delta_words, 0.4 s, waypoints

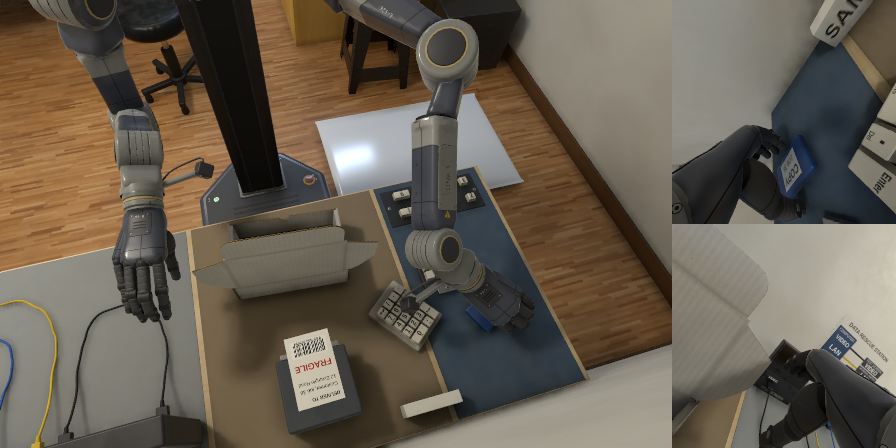R -264 636 210, 10 82 -57, 15 -58 -80, 92, tips 15 -7 124, 21 100 125, 4 100 125, -12 101 122, -27 99 105. L 317 750 228, 45 84 30, -63 6 78, 75, tips 15 -2 124, 21 -92 125, 4 -92 125, -12 -93 122, -27 -94 107. Base. Camera 768, 1 88 47, 100 -2 0

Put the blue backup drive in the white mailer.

R left 1 open 1t500499500i500500500m500500500l500502500 L right 1 down 5 away 1 tipaway 0 close 1t500500500i500500500m500500500r500500500l500500500
